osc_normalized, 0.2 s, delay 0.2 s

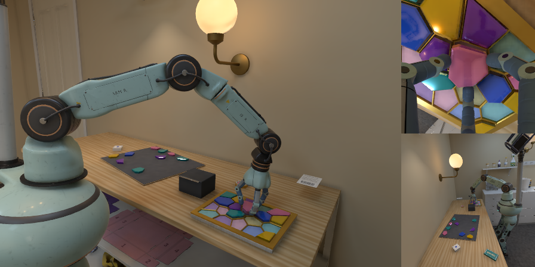R 450 -398 40, -1 15 -99, 7 -99 -15, 53, tips 0 -33 146, 31 17 146, -30 17 146. Base. Camera -320 -722 493, 79 57 -23, 59 -81 2

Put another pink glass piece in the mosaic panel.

[-0.002, -0.001, 0.018, 0.000, 0.000, 0.000, 0.12, 0.000, -0.032, 0.000, 0.028, 0.009, -0.001, -0.025, 0.013, 0.000, 0.000, 0.000, 0.000]
